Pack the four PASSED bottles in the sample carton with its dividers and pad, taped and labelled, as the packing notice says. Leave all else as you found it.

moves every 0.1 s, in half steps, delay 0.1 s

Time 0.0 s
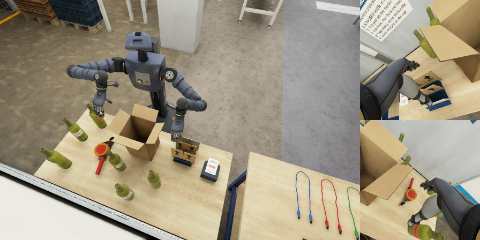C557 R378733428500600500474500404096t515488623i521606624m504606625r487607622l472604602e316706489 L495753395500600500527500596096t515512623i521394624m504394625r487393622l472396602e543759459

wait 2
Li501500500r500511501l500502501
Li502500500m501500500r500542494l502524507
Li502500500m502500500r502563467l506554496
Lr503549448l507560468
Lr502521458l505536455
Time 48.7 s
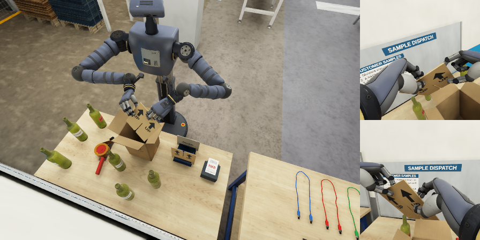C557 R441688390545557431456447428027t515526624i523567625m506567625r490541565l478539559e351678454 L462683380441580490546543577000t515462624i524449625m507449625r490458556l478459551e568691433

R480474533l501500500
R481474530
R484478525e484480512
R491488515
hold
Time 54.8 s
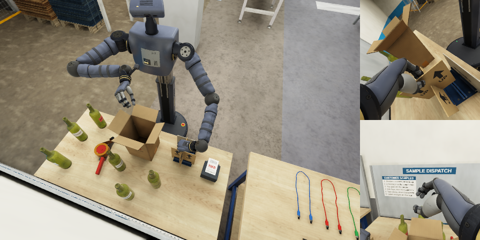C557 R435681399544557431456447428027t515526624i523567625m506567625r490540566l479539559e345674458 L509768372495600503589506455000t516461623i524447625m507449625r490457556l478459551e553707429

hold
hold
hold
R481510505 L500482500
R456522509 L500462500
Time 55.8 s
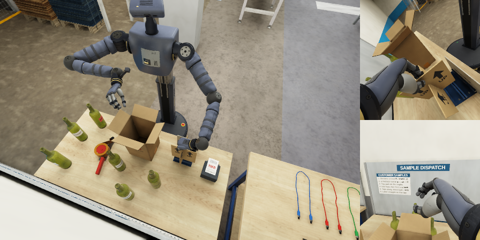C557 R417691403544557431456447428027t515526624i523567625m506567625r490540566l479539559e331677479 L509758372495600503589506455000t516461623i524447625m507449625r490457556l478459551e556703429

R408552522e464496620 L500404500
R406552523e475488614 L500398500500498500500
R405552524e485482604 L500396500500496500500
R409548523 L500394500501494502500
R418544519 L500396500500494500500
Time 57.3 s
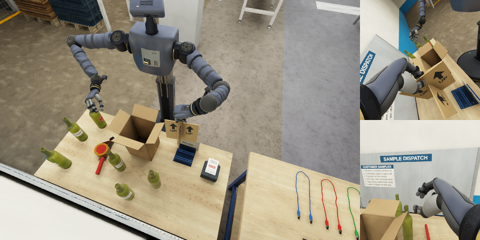C557 R376714413545557431456447428027t515526624i523567625m506567625r490540566l479539559e321672523 L502678374494600501596506471000t516461624i525448626m507449625r490457556l478459551e559673420

L405478531500490500500
R500500500 L404492533500490500500
L402500534501492502500
L400502535501492502500
L402504534498492501500e460498481
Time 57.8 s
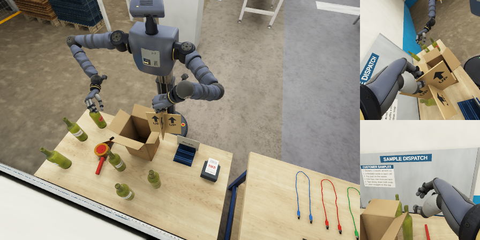C557 R376714413544557431456447428027t515526624i523567625m506567625r490540566l479539559e321672523 L477672383495600501598505480000t516461624i525448626m507449625r490457556l478459551e549673414

L402506534498492501500
L403510535501492502500
L403516535501492502500
L404518533498492501500e435512482
L406520533498492501500
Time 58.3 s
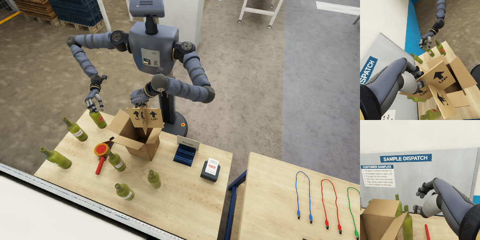C557 R376714413544557431456447428027t515526624i523567625m506567625r490540566l479539559e321672523 L450674392494600501599506487000t516461624i525448626m507449625r490457556l478459551e536673408

L418532529500492500500
L439542523500494500500
L469546512
L492540503
L503524500
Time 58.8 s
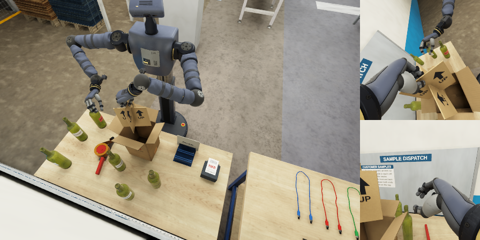C557 R376714413545557431456447428027t515526624i523567625m506567625r490540566l479539559e321672523 L430684399495600500600505493000t516461624i525448626m507449625r490457556l478459551e524678406

hold
L500500500
hold
hold
hold
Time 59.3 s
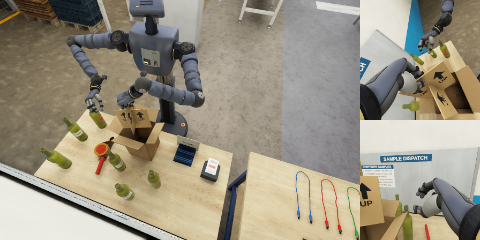C557 R376714413545557431456447428027t515526624i523567625m506567625r490540566l479539559e321672523 L431687399494600500600506493000t516461624i525448626m507449625r490457556l478459551e524680407

hold
hold
hold
L500500500
hold
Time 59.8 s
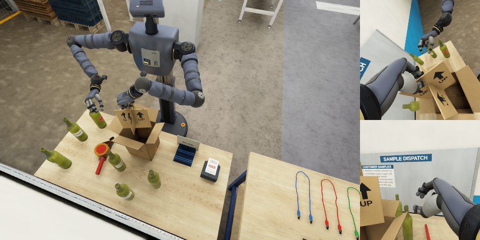C557 R376714413545557431456447428027t515526624i523567625m506567625r490540566l479539559e321672523 L431687399494600500600506493000t516461624i525448626m507449625r490457556l478459551e524680407

hold
hold
Lt498482493i497509496m498509496e512482499
Le523456497
Le529444498
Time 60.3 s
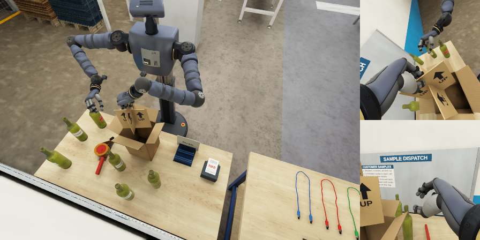C557 R376714413545557431456447428027t515526624i523567625m506567625r490540566l479539559e321672523 L431687398494600500600506493000t516461624i525448625m506449625r490457556l478459551e525678407

Le526446500
Lm501508495e524446501
Le518444504
Le517452505
Lm499510494
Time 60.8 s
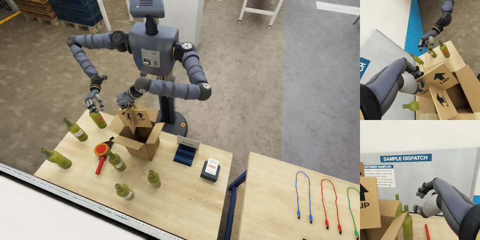C557 R376714413545557431456447428027t515526624i523567625m506567625r490540566l479539559e321673523 L431687398495600500600505493000t515461624i524449625m507448625r490457556l478459551e532663407

hold
hold
hold
Lm497511494
hold
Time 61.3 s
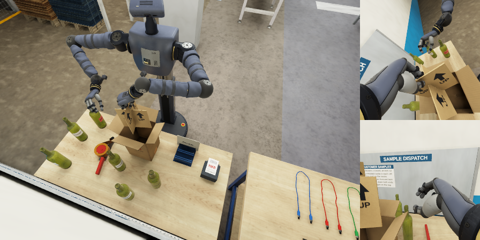C557 R376714413545557431456447428027t515526624i523567625m506567625r490540566l479539559e321672523 L431687398494600500600506493000t515461624i524449625m508449625r490457556l478459551e533660407

Lt500481492m499510495
Lm503506497
hold
L500506500501498502500m501509495
L502520499504496505500t501482493m499512494
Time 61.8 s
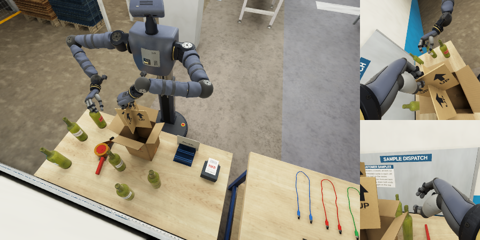C557 R376714413545557431456447428027t515526624i523567625m506567625r490540566l479539559e321672523 L431687398494600500600506493000t514461624i524449625m506447626r490457556l478459551e533660407

L503536498505496503500
L503550498
L502560499501500502500e507526502
L500562500e511528504
L501564502500502500500e508530504
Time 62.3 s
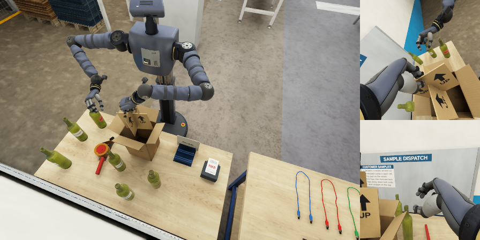C557 R376714413544557431456447428027t515526624i523567625m506567625r490540566l479539559e321672523 L431697398492600503600508495000t515461624i525449625m507448625r490457556l478459551e535666408

L501568502500506500500m498512493e502534503
L503580500500514500500e497540502
L504592499500520497500t503483492i496510495m497512493
L511616501501524494500t504488495
L516632500502526493500t506495499m494520491
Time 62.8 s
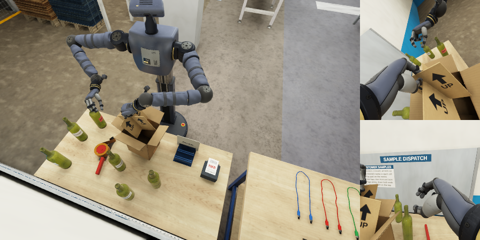C557 R376713414545556431456447428027t515526624i523567625m506567625r490540566l479539559e321672523 L429710398489599502598511486000t511448617i526443626m511439628r490457556l478459551e534673408

L505504491501500502500e500500500
L510498490502494499500t510503504i496518494m496525489 B500500500
hold
Lt509493498i498509497m497516492
L498496507
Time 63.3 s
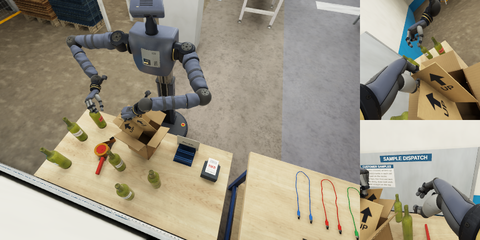C557 R377714412544557431456447428027t515526624i523567625m506567625r490540566l479539559e321673523 L428714396487599502597513481000t507450619i524446625m509441629r490457556l478459551e533676408

Lt509492497i498508497
L497494502t509497500i498506498m498513494r500500499l500499499
L500492497
L502488496t508496499
L500486500i499506498
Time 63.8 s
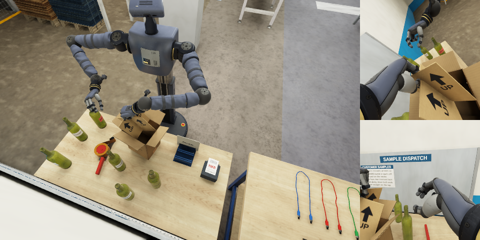C557 R376714413544557431456447428027t515526624i523567625m506567625r490540566l479539559e321672524 L427713397488599501597512480000t507451619i524446626m507441629r490457556l478458550e533675408

L498484504
L497484502
L498486501t508492498m499512495
L500488500
L500488500
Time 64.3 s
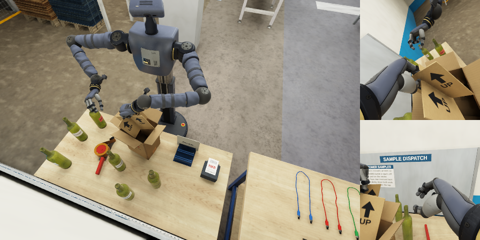C557 R376714413544557431456447428027t515526624i523567625m506567625r490540566l479539559e321672524 L427709397487599501597513480000t507452619i524445626m507441629r490457555l478458550e532674407

L500486500
L498484501
L497484502
L498478501t507492497i498506498m500511495
L501470502
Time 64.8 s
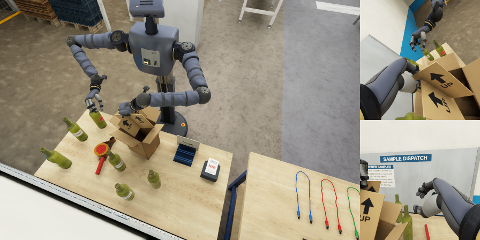C557 R376714413544557431456447428027t515526624i523567625m506567625r490540566l479539559e321672524 L427705398487599501597513480000t507452619i524445626m507441629r490457555l478458550e532672407

L504464505
L502462506
L502464506
L501464504
L501462504
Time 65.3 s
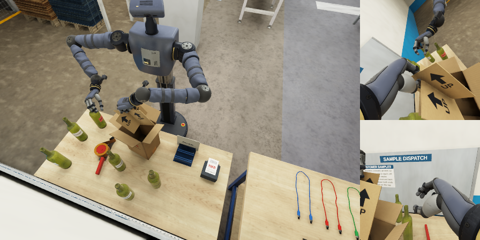C557 R376714413544557431456447428027t515526624i523567625m506567625r490540566l479539559e321672524 L427696398487599501597513480000t507451619i524445626m508441629r490457555l478458550e532668407

L502464503e499476498
L504466505e500476500
L504466505
L502476503
L500488500
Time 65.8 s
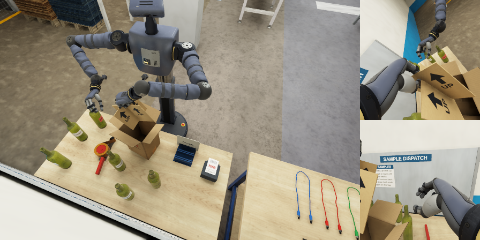C557 R376714413544557431456447428027t515526624i523567625m506567625r490540566l479539559e321672523 L428686400487599501597513480000t507451619i524445626m508441629r490457555l478458550e531663407

Lt506493497i499505498m498510495
L500500500
hold
R504498499502498496500
R510496497505494491500
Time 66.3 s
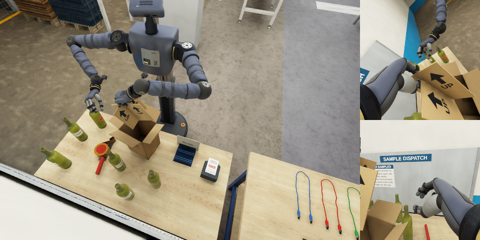C557 R376714413544557431456447428027t515526624i523567625m506567625r490540566l479539559e321672523 L428685400487599502597513480000t507451619i524445626m508441629r490457555l478458550e531662407

R516492495510490484500
R522490493514488479500
R525490493517486476500
R527490492516484475500
R527488492516484475500
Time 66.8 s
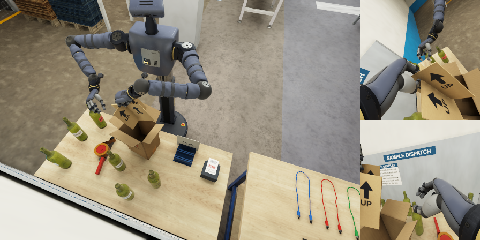C557 R381712412559555441455462419027t515526624i523567625m506567625r490540566l479539559e321672522 L428685400487599502597513480000t507451619i524445626m508441629r490457555l478458550e531662406

R527490492516484475500
R527490492516484475500
R527490492517484474500
R528490491519484475500
R529492492517484476500
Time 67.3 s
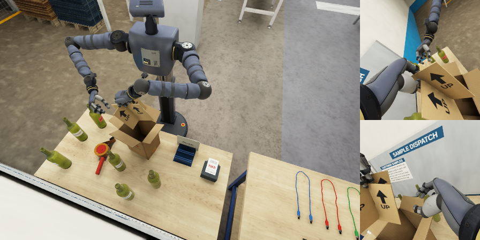C557 R389709410579546460462485409027t515526624i523567625m506567625r490540566l479539559e321671517 L428685400487599502597513480000t507451619i524445626m508441629r490457555l478458550e531662406

R529490492516484475500
R527492492516484475500
R527492492516486475500
R527492492515486478500e502484463
R532498492512488483500e505490461
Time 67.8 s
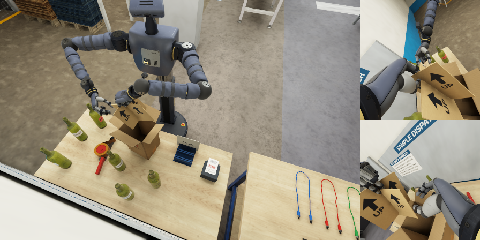C557 R398706408593530479475508403027t515526624i523567625m506567625r490540566l479539559e321668508 L428685400487599502597513480000t507451619i524445626m508441629r490457555l478458550e531662407

R544502491507494489500e506504462
R539506495503498495500
hold
hold
hold
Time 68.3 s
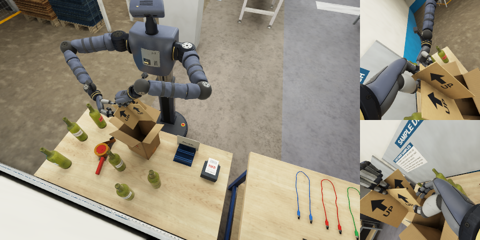C557 R406706407597522486482516403027t515526624i523567625m506567625r490540566l479539559e322668501 L428685400487599502597513480000t507451619i524445626m508441629r490457555l478458550e531662407

hold
hold
R504500499t500501500i500499500m500499500
R519504498t500505500i500495500m500495500
R533508497t500505500m500495500
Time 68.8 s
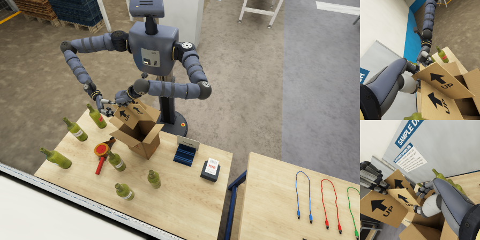C557 R406706407596522486482516403026t515526624i523567625m506567625r490540566l479539559e322668501 L428685400487599502597513480000t507451619i524445626m508441629r490457555l478458550e531662407

R539508495t500505500i500495500m500495500
R533508494t500504500i500495500m500495500
R520504497t500504500i500495500m500495500
Rt500505500i500494500m500494500
Rt500505500i500494500m500494500
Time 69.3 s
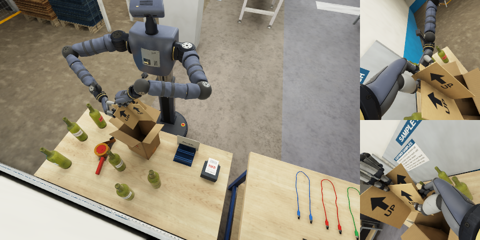C557 R414708406596522486482516403011t515533624i523559626m506559626r490540566l479539559e324674496 L428685400487599502597513480000t507451619i524445626m508441629r490457555l478458550e531662407

Rt500505500i500494500m500494500
Rt500505500i500495500m500495500
Rt500502499i500498499m500498499
Rt501511496i499494497m499495497r500500499l500500499
Rt502520491i497490495m499491494r500500497l500500497
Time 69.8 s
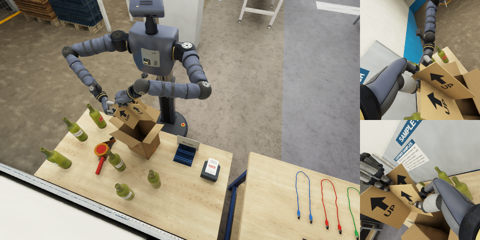C557 R414707406596522486482516403000t515537625i524552626m507553626r490540566l479539559e324674496 L428685400487599502597513480000t507451619i524445626m508441629r490457555l478458550e531662407

Rt503527488i497490495m499489494
Ri497490495m499491495r500500497l501501497
Ri498490495r500500497
Ri498490495l501501498
Ri498490495r500500497l500500498 Lt505495499i499504499m499508497
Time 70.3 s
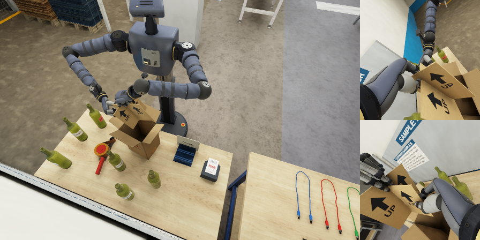C557 R414707406596522486482516403000t515538624i523550625m505551625r490540562l479540556e324674496 L428685400487599502597513480000t507451619i524445626m508441629r490457555l478458550e531662407

Lt502498500i500501500m500503499
Ri497491495r500501497l500500498 Lt500501500i500499500m500499500
Lt500502500i500498500m500498500
Rt503525489i496491495r500501498l500501498 Lt500504500i500497499m499497499
Rt503526488i497490494r500501498 Lt500504500i500496499m500496499
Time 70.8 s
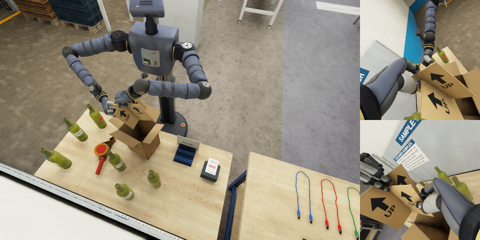C557 R414707406596522486482516403000t515538624i524550625m505551625r490541558l479540552e324674496 L428685400487599502597513480000t507453619i525443626m508438630r490457555l478458550e531662407

Lt504518503i501487499m499490497r500502504l500500503
Lt507522505i499487500m499493498r500501504l500501504
Rt503524489i496488494r499502499l500501500 Lt507516504i499492500m499497498r500502507l501503506
R500500500 Lt506510502m500501498r500501504l501502503
Lt505506501i499500500m500502499l501502504
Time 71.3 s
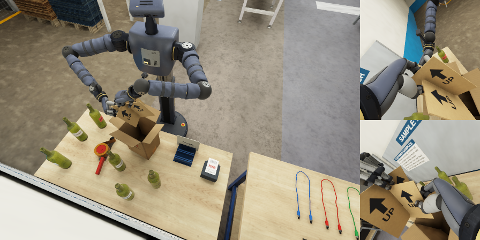C557 R414707406596522486482516403000t515540623i523552625m505552625r490543556l478542551e324674496 L428685400487599502597513480029t513475624i524430625m507431626r490459561l478460556e531662407

L497498500500504497500r500500502
L493496498502506493500t501497500r500500504l500500503
Rt504522490i498486494m500489494 L490492497504508489500t500487498i500504499m499504498r500500501l500499500
L489490496503510488500t500481495i500507498m499507497r500500497l501500497
L488486497503512485500t500489498i500504500m500504499r500500497l501500497
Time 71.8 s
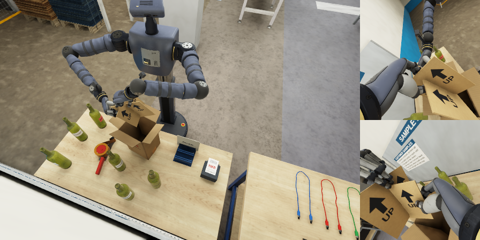C557 R414708406596522486482516403000t514540623i522552625m505552625r489543556l478542551e324674496 L427683399493600504597508476022t516471623i523433624m506435624r490460565l479460558e527661406

L489484499504514482500t500498500r500500497l501499498
L490480497505516481500t500501501i500501500r500500497l500500498
L489480496505516481500t499510503i500498501m500495502r500499503l500500503
L490486500505514483500r500500505
L494492502503510488500r499499504l500500503
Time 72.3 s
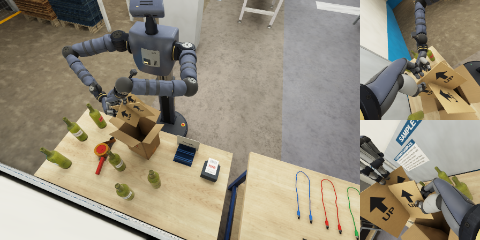C557 R414708406596522486482516403000t515540623i523553625m505552625r489543556l478542551e324674496 L424679398511599508592493462020t515469624i523434625m506435625r490460563l479461557e513655405

L497494502501508489500m500499500r500500502l500500502
L495492504501508489500t500501500
Rt503522491 L495494504503510490500
L494494505503510490500
L492494503504508489500
